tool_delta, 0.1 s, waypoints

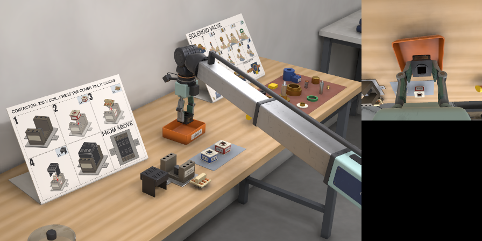R 35 925 1981, 0 100 0, 63 0 78, 43. Base. Camera 1003, 1 43 90, 100 -2 0

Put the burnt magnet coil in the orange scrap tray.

R502497544499500499489 B500500500
